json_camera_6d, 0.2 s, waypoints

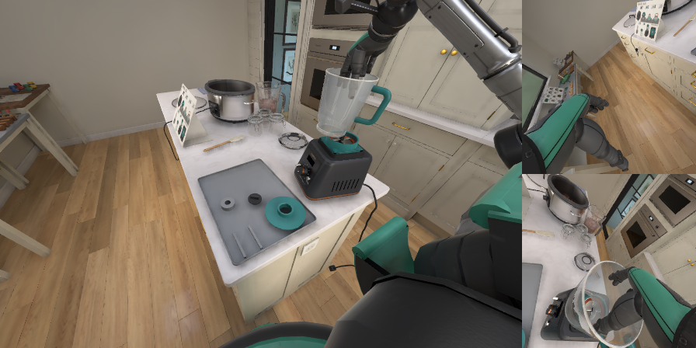R 246 -245 495, -1 75 66, 10 -65 75, 90, tips 16 -1 126, 23 106 124, 6 101 127, -10 40 66, -21 39 60. L -554 76 146, -1 76 66, 50 57 -65, 96, tips 15 12 123, 21 -106 124, 4 -106 125, -13 -107 122, -28 -104 102. Base. Head -30 40. Camera 534, 1 -76 -66
{"right": {"position": [0.246, -0.245, 0.495], "rotation": [-0.995, -0.077, 0.067, 0.101, -0.652, 0.751], "gripper": 0.090, "thumb": [0.016, -0.001, 0.126], "index": [0.023, 0.106, 0.124], "middle": [0.006, 0.101, 0.127], "ring": [-0.010, 0.040, 0.066], "little": [-0.021, 0.039, 0.060]}, "left": {"position": [-0.554, 0.076, 0.146], "rotation": [0.866, -0.322, 0.383, 0.500, 0.570, -0.651], "gripper": 0.096, "thumb": [0.015, 0.012, 0.123], "index": [0.021, -0.106, 0.124], "middle": [0.004, -0.106, 0.125], "ring": [-0.013, -0.107, 0.122], "little": [-0.028, -0.104, 0.102]}, "base": [0.000, 0.000, 0.000], "head": [-0.524, 0.698]}

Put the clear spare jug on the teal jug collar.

{"right": {"position": [0.280, -0.254, 0.499], "rotation": [-0.979, -0.139, 0.151, 0.205, -0.642, 0.739], "gripper": 0.096, "thumb": [0.021, -0.043, 0.106], "index": [0.023, 0.105, 0.125], "middle": [0.003, 0.136, 0.113], "ring": [-0.010, 0.040, 0.065], "little": [-0.021, 0.039, 0.060]}, "left": {"position": [-0.554, 0.077, 0.146], "rotation": [0.866, -0.321, 0.384, 0.500, 0.570, -0.651], "gripper": 0.096, "thumb": [0.015, 0.012, 0.123], "index": [0.021, -0.106, 0.124], "middle": [0.004, -0.106, 0.125], "ring": [-0.013, -0.107, 0.122], "little": [-0.028, -0.104, 0.102]}, "base": [0.000, 0.000, 0.000], "head": [-0.523, 0.698]}
